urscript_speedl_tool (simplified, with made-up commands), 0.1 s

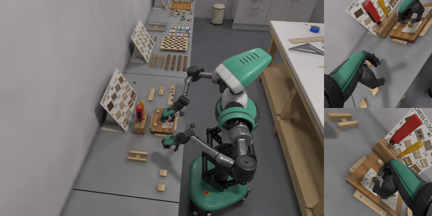R 44 1228 1174, -1 100 2, -100 -1 -2, 6, tips 18 32 106, 18 62 108, 7 43 74, -10 40 66, -22 39 60. L 61 1162 898, 0 100 0, 84 0 -54, 44, tips 15 -17 124, 24 -77 125, 7 -77 125, -10 -40 66, -21 -39 59. Base. Camera 2155, 0 68 73, 100 -1 0

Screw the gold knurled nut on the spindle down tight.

right: speedl(in_tool([0.006, 0.002, 0.010, 0.01, 0.00, -1.90]), a=5)
right: rq_move(210)
right: set_thumb([0.000, 0.000, 0.000])
right: set_index([0.000, 0.000, 0.000])
right: set_middle([0.000, 0.000, 0.000])
right: set_ring([0.000, 0.000, 0.000])
right: set_little([0.000, 0.000, 0.000])
left: speedl(in_tool([0.000, 0.000, 0.000, 0.00, 0.00, 0.00]), a=5)
left: rq_move(137)
left: set_thumb([0.000, 0.000, 0.000])
left: set_index([0.000, 0.000, 0.000])
left: set_middle([0.000, 0.000, 0.000])
left: set_ring([0.000, 0.000, 0.000])
left: set_little([0.000, 0.000, 0.000])
set_base([0.000, 0.000, 0.00])
